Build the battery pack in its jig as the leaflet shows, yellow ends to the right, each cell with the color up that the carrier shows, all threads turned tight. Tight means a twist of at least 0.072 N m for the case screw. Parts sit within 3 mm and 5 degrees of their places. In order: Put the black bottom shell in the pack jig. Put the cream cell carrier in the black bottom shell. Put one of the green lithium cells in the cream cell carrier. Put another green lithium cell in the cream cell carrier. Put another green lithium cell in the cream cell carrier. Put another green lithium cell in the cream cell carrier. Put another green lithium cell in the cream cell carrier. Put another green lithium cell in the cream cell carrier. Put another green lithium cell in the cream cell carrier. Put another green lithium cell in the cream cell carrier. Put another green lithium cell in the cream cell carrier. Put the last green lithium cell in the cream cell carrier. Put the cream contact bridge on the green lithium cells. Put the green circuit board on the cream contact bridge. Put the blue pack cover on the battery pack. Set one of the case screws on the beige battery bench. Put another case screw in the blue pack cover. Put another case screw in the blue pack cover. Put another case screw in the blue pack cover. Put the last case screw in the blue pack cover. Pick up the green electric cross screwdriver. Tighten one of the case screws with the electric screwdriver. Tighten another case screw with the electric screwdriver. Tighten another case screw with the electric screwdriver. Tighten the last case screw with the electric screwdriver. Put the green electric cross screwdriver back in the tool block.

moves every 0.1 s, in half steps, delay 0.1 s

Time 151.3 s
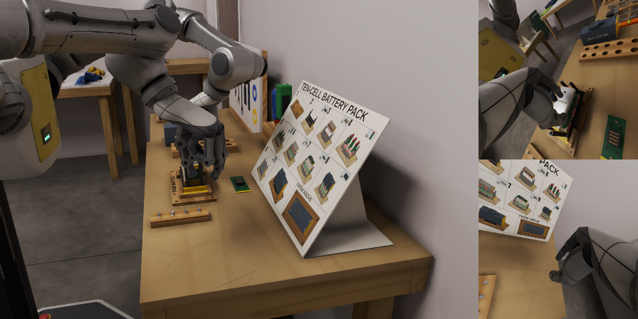C522 R478572410500600500595500470014t515529634i516572635m507547580r489544571e410505344 L470583486500600500583500444035t514475634i526424635m507424635r489457571e440507531

L510494502500540500500t500499500i500499500m500499500r500500501
L510496502502538500500t500501500r500500501
L512496503502538498500
L512498503500538498500
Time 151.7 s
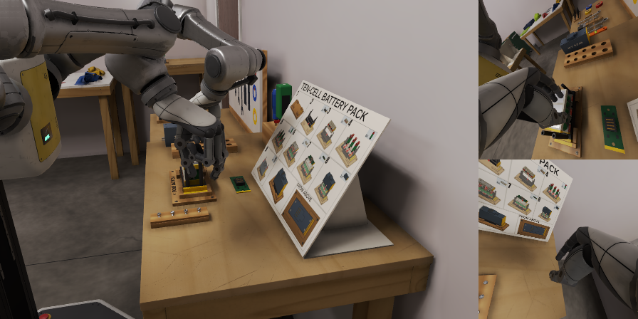C522 R478572410500600500595500470014t515529634i516572635m507547580r489544571e410505344 L472582486500600500567500425034t515474634i526424635m507424635r489457571e440506528

L510500502500538500500
L510502502500538500500
L510502502500538498500e493488488
L510504502500538498500e492486490
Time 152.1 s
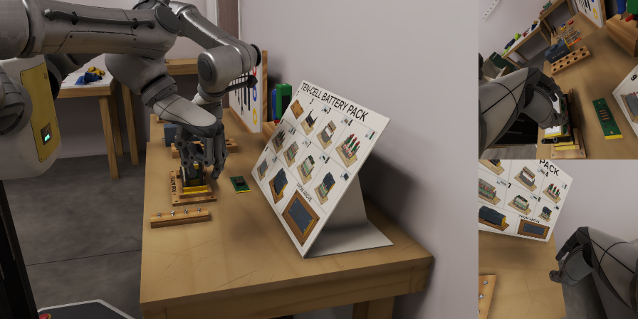C522 R478572410500600500595500470014t515529634i516572635m507547580r489544571e410505344 L476582486500600500540500408036t514475634i526423635m507423635r489457571e438503526

L510504502500538500500
L510506502500540500500
L512508505500540500500
L510508504500538500500
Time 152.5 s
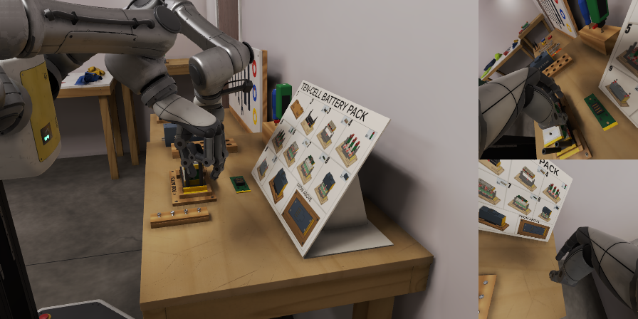C522 R478572410500600500595500470014t515529634i516572635m507547580r489544571e410505344 L478584486500600500516500401036t514475634i526423635m507423635r489457571e437501525

L510508502500538498500
L510510502500538498500
L510514502500538500500
L510516502498538500500
